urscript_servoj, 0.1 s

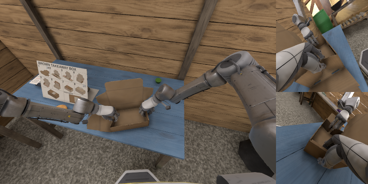R joints 75 39 -126 85 -9 17 69, 529 -88 46, 0 -4 -100, -11 99 -4, 16, tips 17 39 133, 24 70 134, 6 70 135, -11 71 131. L joints 59 55 -112 97 7 14 46, 494 145 51, -1 -19 -98, -11 97 -19, 0, tips 18 -46 134, 27 -57 131, 5 -61 131, -11 -37 104. Torso joints 870. Base. Camera 132 -3 764, 64 -3 -76, -5 -100 0
servoj([1.3094, 0.6880, -2.2018, 1.4888, -0.1605, 0.2977, 1.1964]) # right
rq_move(217) # right
set_thumb([0.017, 0.039, 0.133]) # right
set_index([0.024, 0.070, 0.134]) # right
set_middle([0.006, 0.070, 0.135]) # right
set_ring([-0.011, 0.071, 0.131]) # right
servoj([1.0303, 0.9664, -1.9618, 1.6871, 0.1220, 0.2451, 0.8050]) # left
rq_move(255) # left
set_thumb([0.018, -0.046, 0.134]) # left
set_index([0.027, -0.057, 0.131]) # left
set_middle([0.005, -0.061, 0.131]) # left
set_ring([-0.011, -0.037, 0.104]) # left
set_torso([0.870])
set_base([0.000, 0.000, 0.0000])

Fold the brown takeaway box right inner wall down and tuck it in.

servoj([1.3490, 0.6452, -2.2678, 1.4832, -0.1652, 0.2573, 1.2406]) # right
rq_move(177) # right
set_thumb([0.015, 0.026, 0.134]) # right
set_index([0.025, 0.077, 0.136]) # right
set_middle([0.006, 0.077, 0.136]) # right
set_ring([-0.011, 0.076, 0.131]) # right
servoj([1.0180, 0.9567, -1.9629, 1.6648, 0.1303, 0.2582, 0.8040]) # left
set_thumb([0.025, -0.076, 0.118]) # left
set_index([0.022, -0.044, 0.124]) # left
set_middle([0.005, -0.042, 0.118]) # left
set_ring([-0.011, -0.039, 0.107]) # left
